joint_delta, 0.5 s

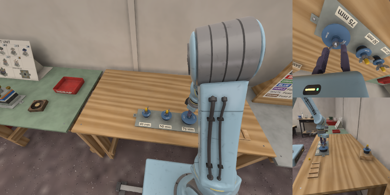R joints -38 23 -45 133 20 40 -88, 409 4 99, -1 0 -100, -73 69 1, 32. Torso joints 509. Base. Camera 17 194 653, 65 8 -76, 12 -99 0

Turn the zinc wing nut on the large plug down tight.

R680456693508379451001500 B500500500
